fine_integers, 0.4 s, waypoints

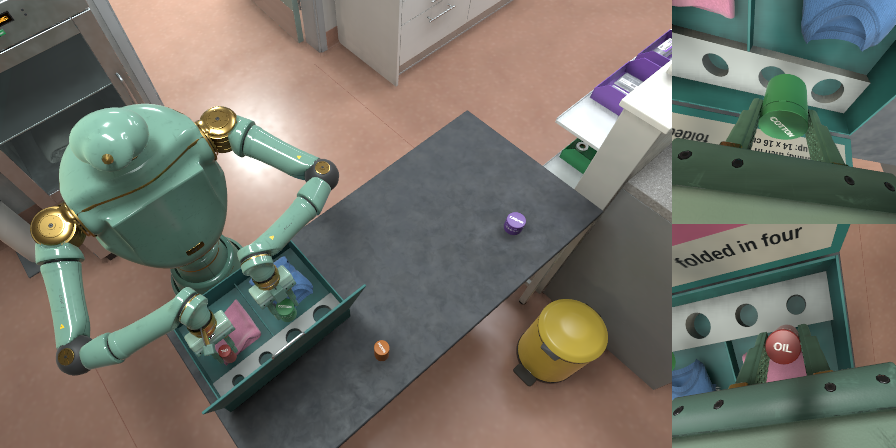R 500 -97 144, 35 0 -94, 1 -100 1, 33. L 502 96 145, 35 0 -94, 0 100 0, 48. Base. Camera 1016 -19 1398, -43 27 -86, 63 78 -8
50047,-9707,14426,30855,103,5570,3279,50219,9598,14513,-45,27854,5,4840,0,0,0

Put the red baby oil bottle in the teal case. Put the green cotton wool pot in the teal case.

50005,-9604,14449,30834,39,5630,2313,50163,9653,14478,-168,27877,14,3871,-73,-1545,-2
